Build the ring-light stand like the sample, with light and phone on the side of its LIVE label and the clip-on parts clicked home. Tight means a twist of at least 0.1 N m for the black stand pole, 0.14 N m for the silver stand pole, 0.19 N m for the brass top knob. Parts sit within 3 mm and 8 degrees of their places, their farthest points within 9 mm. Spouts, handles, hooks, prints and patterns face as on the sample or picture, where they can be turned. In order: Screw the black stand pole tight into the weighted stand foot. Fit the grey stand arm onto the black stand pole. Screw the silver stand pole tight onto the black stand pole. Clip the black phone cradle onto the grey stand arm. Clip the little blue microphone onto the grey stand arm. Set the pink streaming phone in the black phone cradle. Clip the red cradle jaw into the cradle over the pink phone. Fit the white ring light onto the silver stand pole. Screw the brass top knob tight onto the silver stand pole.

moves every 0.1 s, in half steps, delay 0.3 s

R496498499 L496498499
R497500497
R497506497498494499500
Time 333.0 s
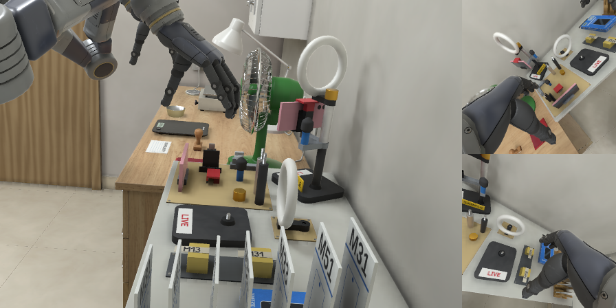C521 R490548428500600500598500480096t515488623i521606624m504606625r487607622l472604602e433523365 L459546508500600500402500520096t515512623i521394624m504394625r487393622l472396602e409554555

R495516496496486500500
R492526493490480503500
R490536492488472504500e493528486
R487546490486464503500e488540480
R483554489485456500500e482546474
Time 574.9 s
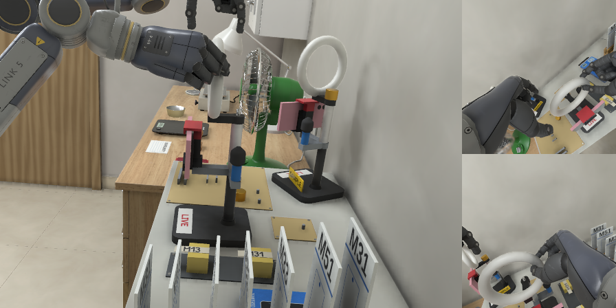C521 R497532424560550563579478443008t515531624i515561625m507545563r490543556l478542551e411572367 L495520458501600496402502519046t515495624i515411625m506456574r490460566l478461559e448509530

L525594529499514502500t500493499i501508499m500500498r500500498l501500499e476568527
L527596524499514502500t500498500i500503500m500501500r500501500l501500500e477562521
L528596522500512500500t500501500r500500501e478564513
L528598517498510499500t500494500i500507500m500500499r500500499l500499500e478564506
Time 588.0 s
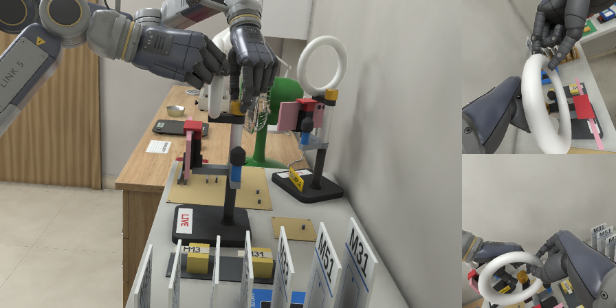C521 R497532424560550563579478443008t515530624i515561625m507545563r490543556l478542551e411572367 L509549440494600498462500592014t514473624i516433625m506455569r490458561l478459555e454528516

Lt498482495i504519494
Lt499481495
Lt499480495i503520494
Lt500479496i502520494
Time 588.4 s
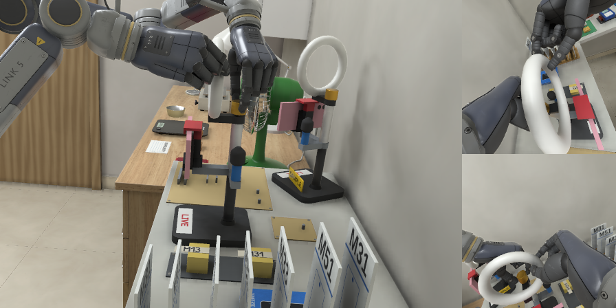C521 R497532424560550563579478443008t515530624i515561625m507545563r490543556l478542551e411572367 L508549440494600498462500592012t511472624i517434625m506455569r490458561l478459555e454528516

Lt501478496i502520494
Lt503478496i500520493
Lt505479496i498520493
Lt497498500i502504499
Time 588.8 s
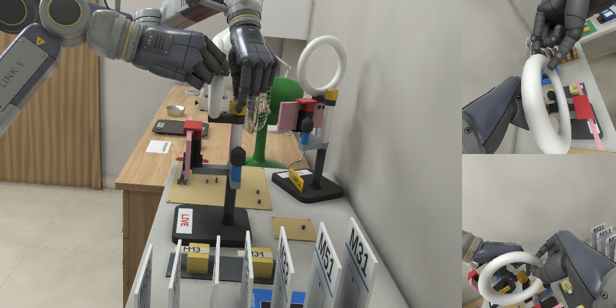C521 R497532424560550563579478443008t515530624i515561625m507545563r490543556l478542551e411572367 L508549440494600498462500592008t504469624i524436626m506455569r490458561l478459555e454528516

Lt496501500i503501499
Lt496503500i503499500
Lt500504500i501497500
Lt506507500i494493500
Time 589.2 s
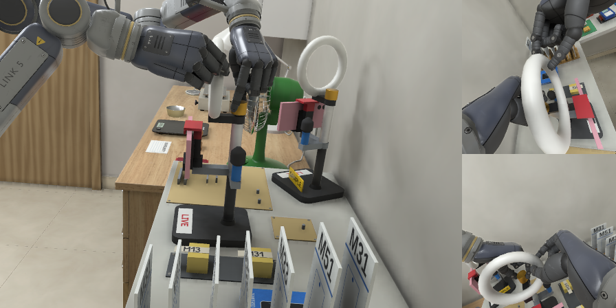C521 R497532424560550563579478443008t515530624i515561625m507545563r490543556l478542551e411572367 L508549440494600498462500592004t499467624i530439625m506455569r490458561l478459555e454528516

Lt513508500i488492500
Lt515507500i486494500
Lt511501500i490500500
Lt506492498i496509498
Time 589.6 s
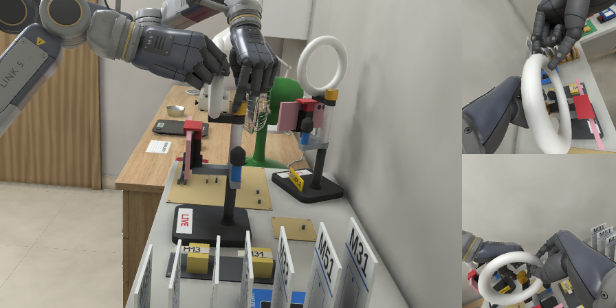C521 R497532424560550563579478443008t515530624i515561625m507545563r490543556l478542551e411572367 L509549440494600498462500592014t504473624i525433625m506455569r490458561l478459555e454528516

Lt503483496i500517496
Lt502480495i502520495
Lt498481496
Lt498481495i504519494
